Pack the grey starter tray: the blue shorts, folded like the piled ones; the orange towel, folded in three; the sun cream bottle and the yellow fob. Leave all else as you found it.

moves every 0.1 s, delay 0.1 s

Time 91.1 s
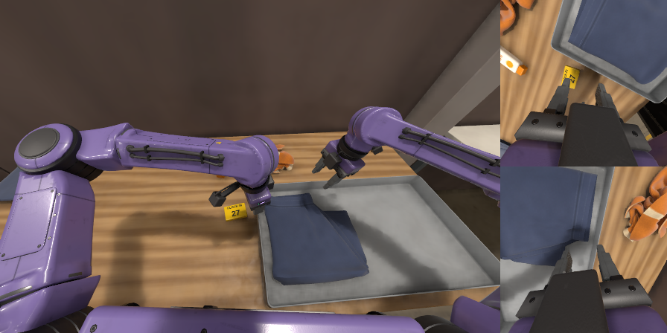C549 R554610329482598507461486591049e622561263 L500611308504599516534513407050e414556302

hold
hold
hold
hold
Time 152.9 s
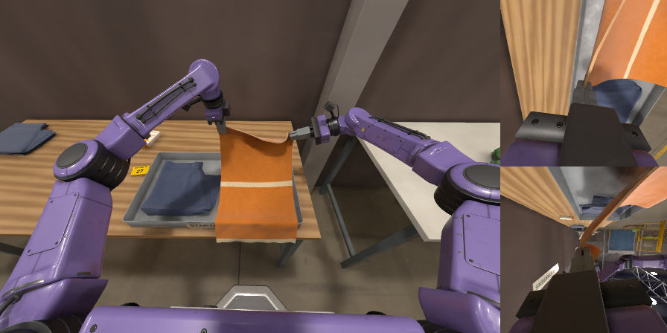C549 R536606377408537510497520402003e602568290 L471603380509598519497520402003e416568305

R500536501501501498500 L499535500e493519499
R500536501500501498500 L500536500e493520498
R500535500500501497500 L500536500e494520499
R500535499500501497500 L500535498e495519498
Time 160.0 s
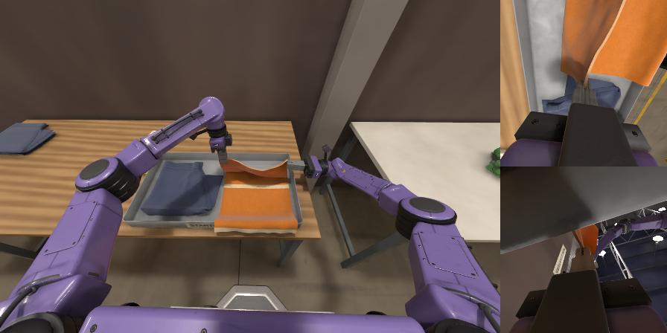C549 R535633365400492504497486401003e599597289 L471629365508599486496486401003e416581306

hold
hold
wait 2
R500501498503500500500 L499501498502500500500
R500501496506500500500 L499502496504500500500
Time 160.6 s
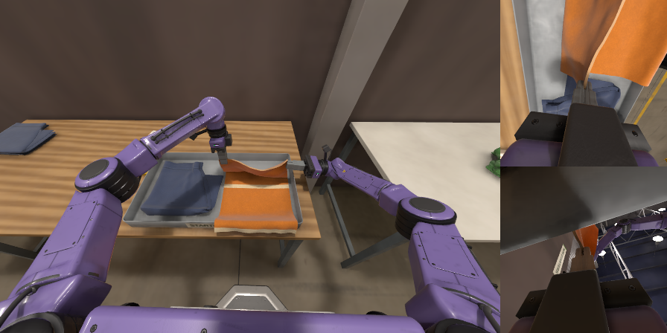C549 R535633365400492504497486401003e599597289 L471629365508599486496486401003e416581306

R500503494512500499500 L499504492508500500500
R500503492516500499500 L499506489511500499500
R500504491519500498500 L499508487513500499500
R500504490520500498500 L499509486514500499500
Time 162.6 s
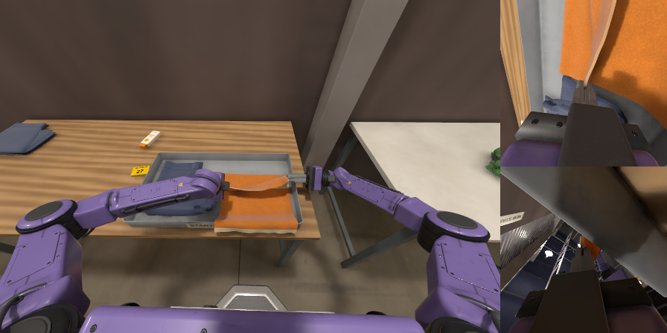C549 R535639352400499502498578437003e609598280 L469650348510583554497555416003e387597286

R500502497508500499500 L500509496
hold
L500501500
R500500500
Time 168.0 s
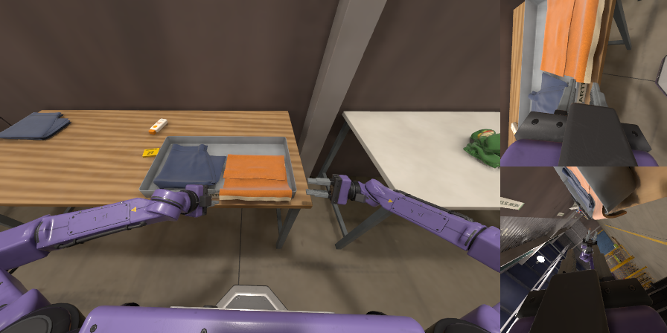C549 R549629335402509518498587450033e627586255 L465638330539573556497562421033e369587264

R495510493505510495500 L500503497507504496500
R493512490507513494505 L501504495510506494505
R491515489508515493500 L501506496511507493500
R490516490509516493505 L501507497512507493505
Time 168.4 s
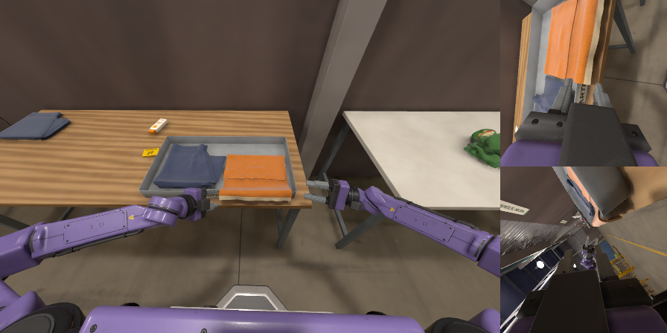C549 R547632333405512530497589455042e628585250 L466639329545566560497568427042e367587260

R490518492508517492500 L501509499512507493500
R490518493508516492504 L502509499512507494504
R492515495507514493500 L503508499510506495500e499510489
R493512496505510495500 L502506499507505496500e500516487
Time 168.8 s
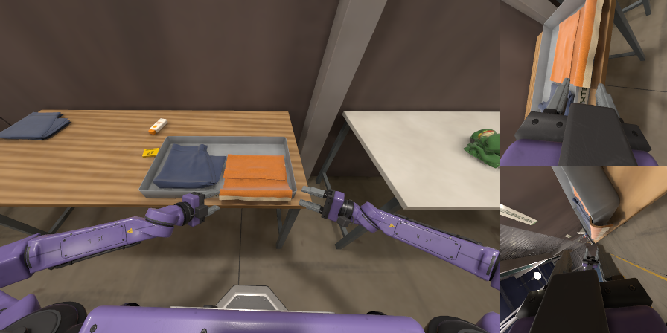C549 R544638330414516548498593465051e630585244 L466642329554554564497577437051e366587255

R495510498504508496500 L503505499506504496500e501522484
R496509498503507497500 L503504500505504497500e502527481
R495509498504508497505 L501505501506504497505e504531476
R492513497506511497500 L499509503509505496500e506536471
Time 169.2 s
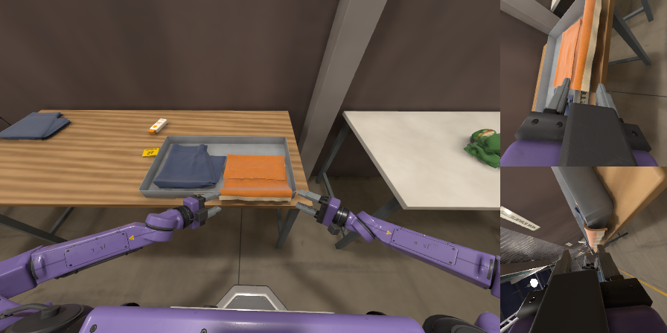C549 R542641329420517557499595469056e630586243 L468643328560548564497582443056e366593250

R489517498507514496504 L499513506512506495504e509536474
R486521499508516495500 L500516509514508494500e511535480
R486521503507516495500 L503516511514508495500e513532488
R488519508505513496500 L507513512512505496500
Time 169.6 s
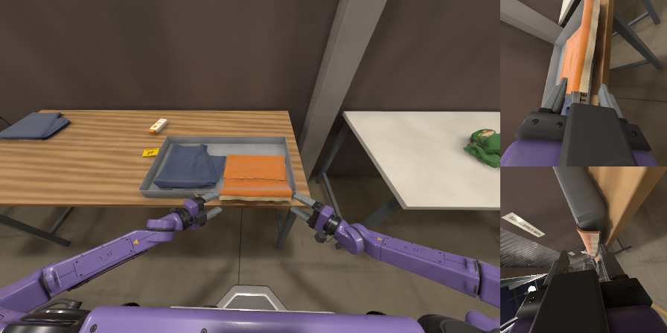C549 R538646329430515569499597477060e629590244 L468647331567536565497589454060e369604243

R491514511502510497500 L509509511509502498500
L508505507
R498503504
hold
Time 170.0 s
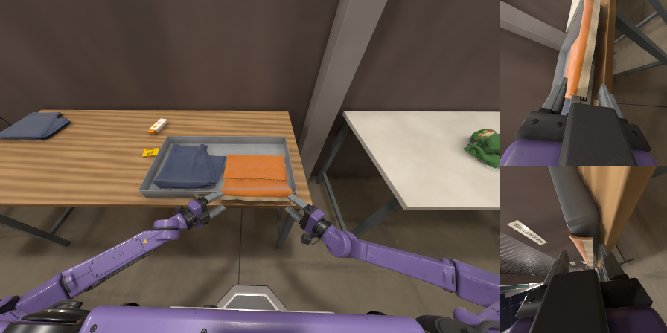C549 R535651331438515577499598480060e627597248 L470650334570528566498593462060e373613241

hold
L500500500
hold
R499500502 L501500502
R496501509 L505500508
R492501516 L509500514
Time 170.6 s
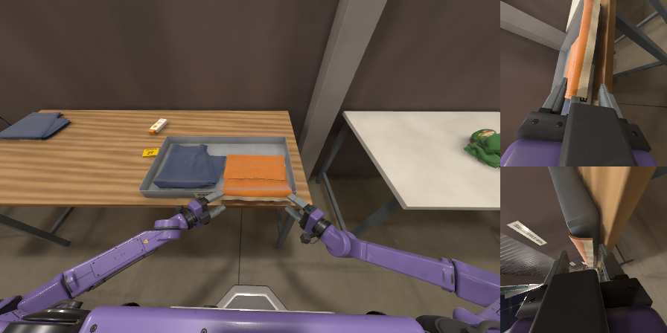C549 R535651331438516577499598480060e627597248 L470651334570528566498593463060e373614241

R490501521 L512499519e509511517
R491500520 L511498519500500500494e509510516
R494497512 L507495512e506506510
R497493503500500500488 L504493504500500500490e502501504
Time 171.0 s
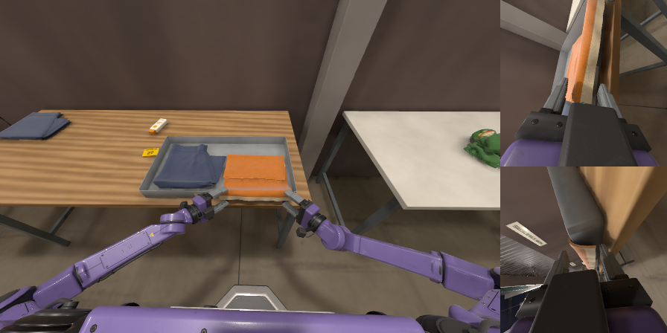C549 R533651337438516577499598480060e625600252 L473650339570528566498593463054e376617246

R499492494 L501493496e499499498
R500493489500500500488 L500493492500500500490e498499494
R500493487 L499494491e497499492
R499493488500500500489 L500493492500500500490e498498493
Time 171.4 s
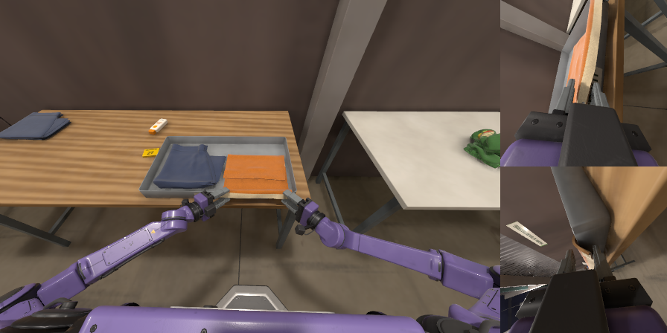C549 R532649337438516577499598480035e625599252 L474648339570528566498593463034e376617247

R500492491 L500495494e498498495
R499493494500500500491 L500496496500500500492e499498497
R500494497 L500497499e499499499
R500496500 Le499499500
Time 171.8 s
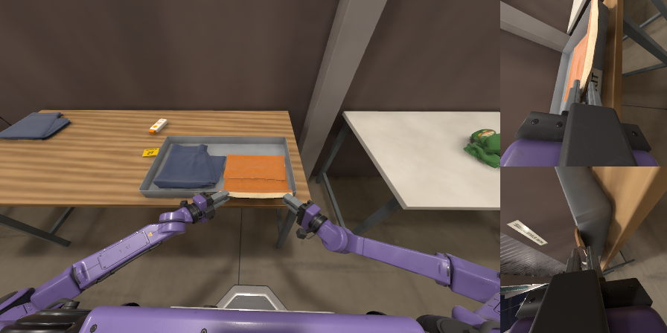C549 R532647334438516577499598480015e626597250 L474647337570528566498593463016e375617245

R500497501
L500499500
hold
hold
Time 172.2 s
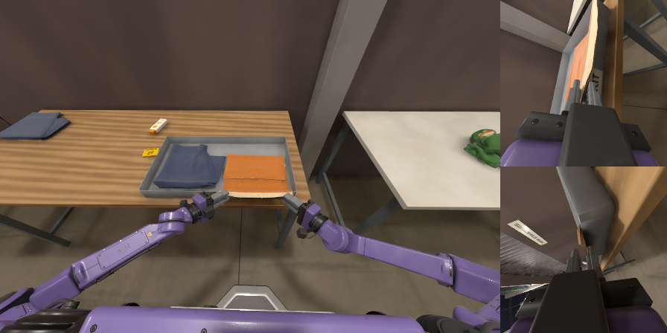C549 R532646334438516577499598480015e626597249 L474646337570528566498593463016e375616245

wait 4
R499500500
hold
hold
hold
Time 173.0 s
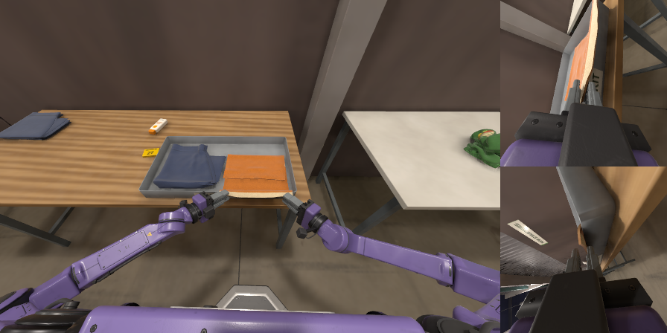C549 R531646334438516577499598480015e626597250 L474646337570528566498593463016e375616245

R500503508 L499503503
R501505514500500500484 L498504505500500500484
R501505514
L499503501
R500501501
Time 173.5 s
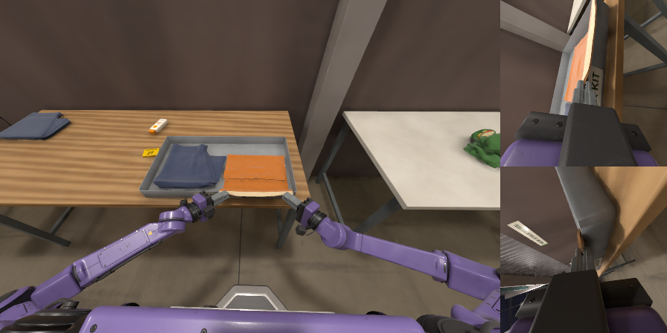C549 R531647337438516577499598480002e625598251 L474647338570528566498593463002e375616246

R500500499 L500500498
hold
hold
hold
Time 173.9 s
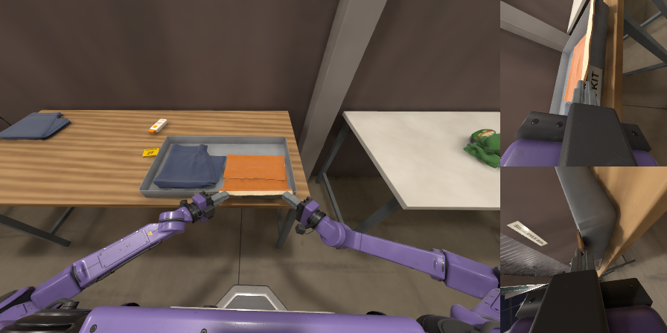C549 R532647337438516577499598480002e625598252 L474647338570528566498593463002e375616246

hold
hold
R500497500497500500500 L500497500498500500500
R500494500493500500500 L500494501495500500500
R501490501487500500500 L500490502491500500500
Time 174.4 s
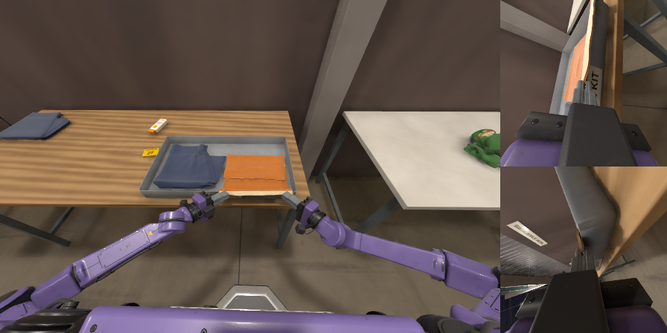C549 R531647337438516577499598479002e625598252 L474647338570528566498593462002e375616246

R501488501483500500500 L500487503488500501500
R500486502481500500500 L500487503486500501500
R499487502481500501500 L500487503485500501500
R496489501483499501500e501468516 L499490503486500500500e493474521
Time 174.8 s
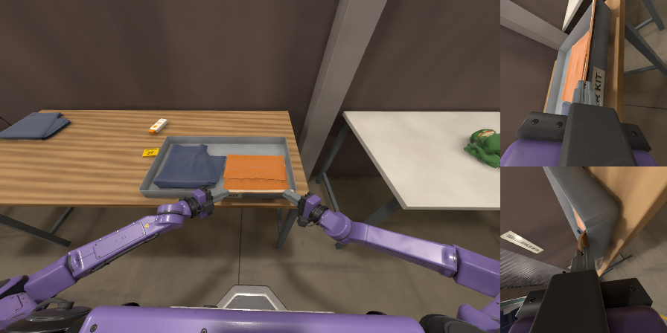C549 R532644338438528574499593463002e627593252 L474643339570535562498588452002e373610251

R497492500486499501500e498462521 L499492502488500500500
R499494501488499500500e496456524 L499494502491500500500
R502495503489500500500e494456521 L499495502492501501500e498491506
R503495504489501500500e491456520 L500494502492501500500e499488510
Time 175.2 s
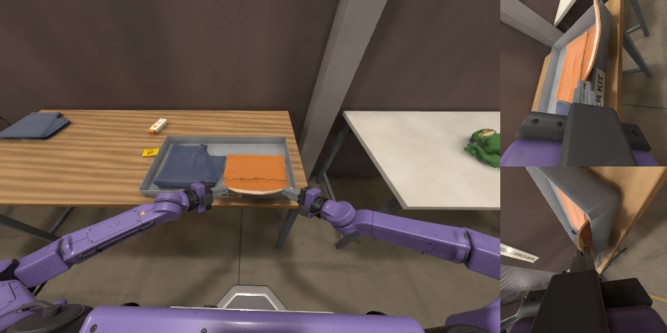C549 R530640338437539567498586448002e627582257 L474640340570544557498580440002e371603256

R503494504487501500500e486449522 L500494503489500501500e500488514
R502492506483500499500e481442523 L500492505486500501500e501488516
R502491507480500499500e477441522 L500491506483500501500
R502491508479500499500 L501490506482500500500
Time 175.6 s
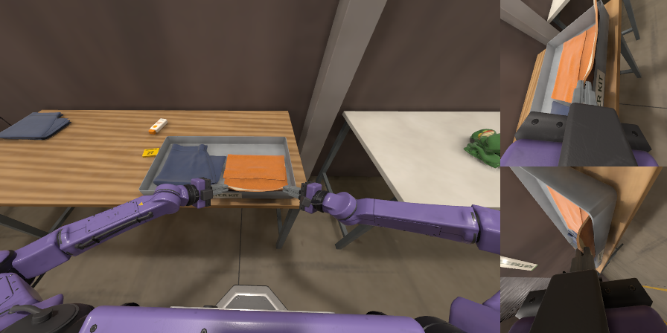C549 R531639339437546562498579439002e623567264 L474639341570549552498574433002e371600260

R501491507478501500500 L501491505481500500500
R501491507478501500500 L501491505481500501500
R501491506478500500500 L500492506480500501500
R500492506479500500500e481479510 L500492506480500501500
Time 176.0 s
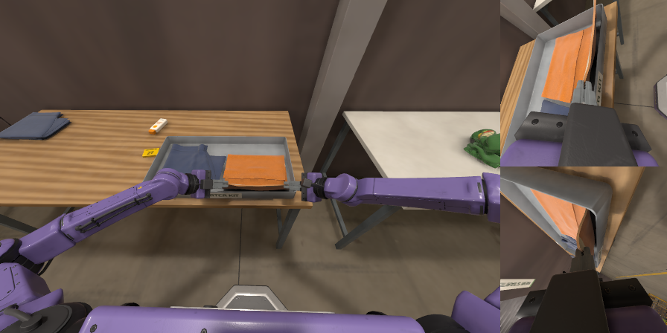C549 R532635341437561548497560420002e615551270 L474635343569560540497557418002e373598266

R500493506479500500500e485487510 L500492507480500500500
R500493507479500500500e488494511 L501493507481500501500
R500494506482500500500 L501494506484500501500
R500495505486500501500 L501496504487500501500
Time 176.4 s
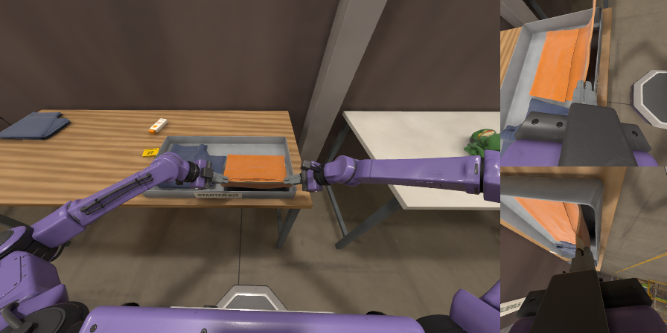C549 R532633343437570534497542409002e609545273 L474633345569567527497540408002e376598272

R500497503491500501500 L500497502492500500500
L500498501
hold
hold
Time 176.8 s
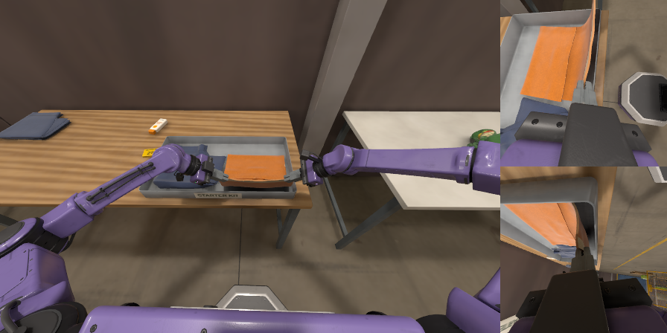C549 R532632345437574522497526404002e607545275 L474632346568571517497526404002e378597276

hold
hold
B504500500
B514500500
B530500500
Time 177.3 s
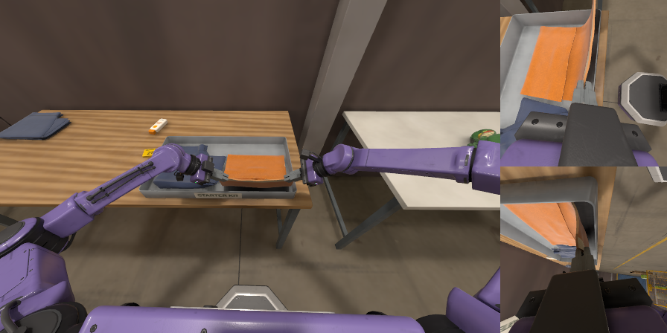C549 R532632345436574522497526404002e607545276 L474632346569571517497527404002e378598276

R500502503 B544500500
B555500500
B561500499
B562500499
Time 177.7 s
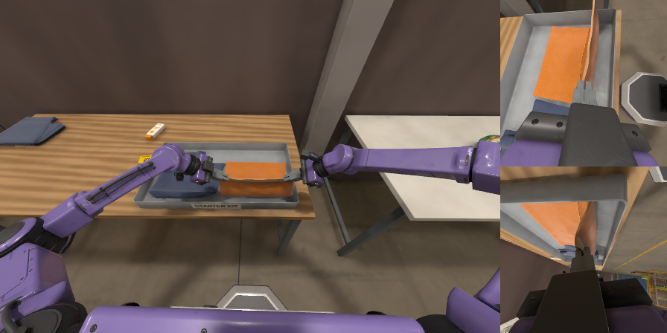C549 R532632345437574523497527404002e607545279 L474632347569571517497527404002e378598280

B556500499
B546500500
B533500500
B517500500
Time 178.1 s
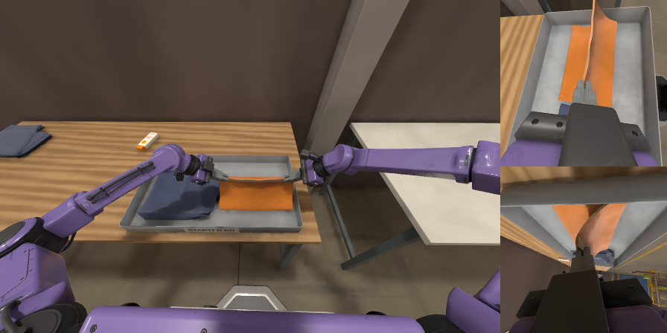C549 R532632345436574522497526403002e607545277 L474632346569571517497526404002e378597277

L500498496500500500500
hold
L500498497
hold
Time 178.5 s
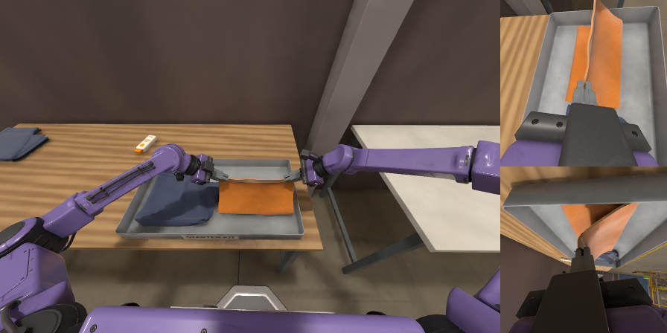C549 R532632345436574522497526404002e607545276 L474632346569571517497526404002e378598276

hold
hold
hold
R500501500497500500500 L500500500497500500500
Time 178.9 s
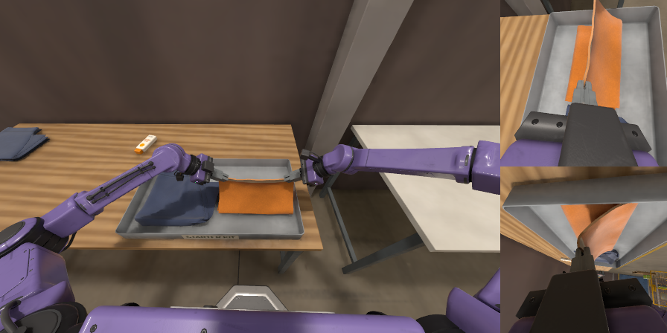C549 R532632345436574522497526404002e607545275 L474632346569571517497526404002e378597276

R500503504493500500500 L500503503493500500500
R500507508487500500500e494511514 L500507507487500500500
R500509510483500500500e491516519 L500509509483500501500
R500511510480500500500e490521522 L500511510480500501500
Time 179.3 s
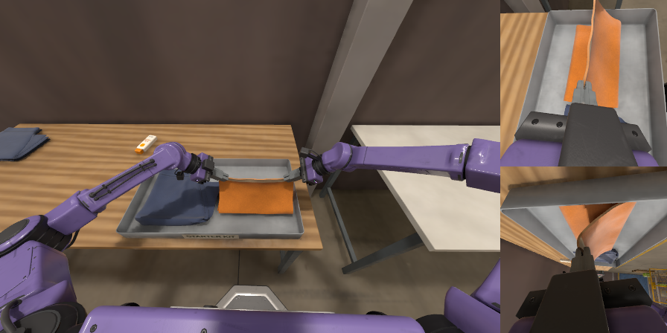C549 R532633346436575518497520402002e606546278 L474633347569572513497520402002e380598278

R501511509479499501500e487522523 L501510510479500501500
R500511508479499501500e486524523 L501512509479500501500
R500511509480500501500e485524522 L500512509479500501500
R500512508481500500500e484526522 L500514510479500501500
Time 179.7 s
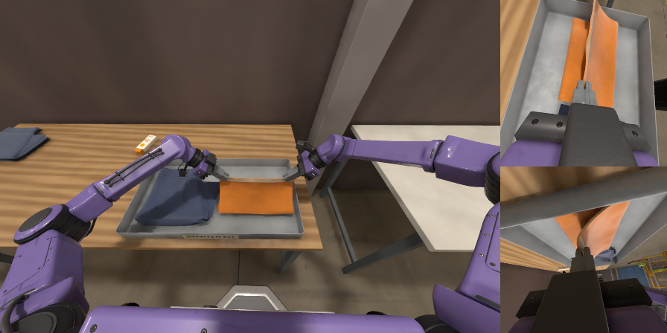C549 R532636349436577500497497400002e602553285 L474636350568573496497497400002e387598285

R500512508481500500500e483528521 L500515510479500501500
R500513507481500500500e481530521 L500516510479499501500
R500513508481500501500 L500516509479499501500
R500513507481500501500 L500516508479500501500
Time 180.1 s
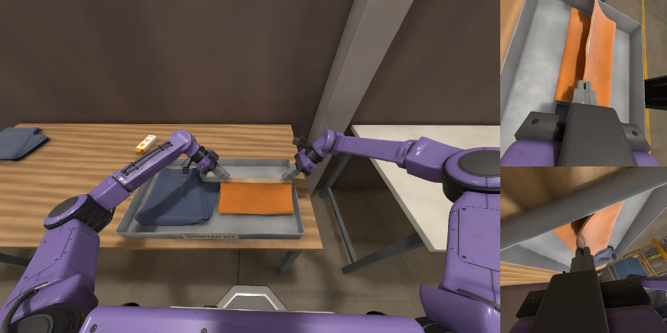C549 R532640352436575483498475403002e597562292 L474641354567571478497473404002e396599293

R500513507482500501500 L500517508479500501500
R500512506482500500500 L500517507479500501500
R500512506482500500500 L500516507480500501500
R500510504484500500500 L500513505483500501500
